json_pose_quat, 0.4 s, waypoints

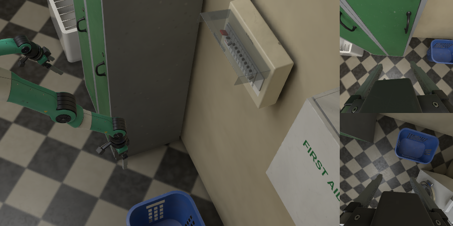R 351 -353 982, 0 0 -100, 0 -100 0, 80. L 329 199 984, 48 0 -88, 0 -100 0, 80. Base. Camera -25 -1135 2702, 33 42 -84, 85 -53 6
{"right": {"position": [0.351, -0.353, 0.982], "rotation": [0.001, 1.000, 0.000, 0.000], "gripper": 0.080}, "left": {"position": [0.329, 0.199, 0.984], "rotation": [0.001, 0.969, 0.000, 0.248], "gripper": 0.080}, "base": [0.000, 0.000, 0.000]}

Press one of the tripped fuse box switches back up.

{"right": {"rotation": [0.000, 1.000, 0.000, 0.000]}, "left": {"position": [0.329, 0.200, 0.984], "rotation": [0.000, 0.969, 0.000, 0.247]}, "base": [0.062, -0.078, 0.074]}
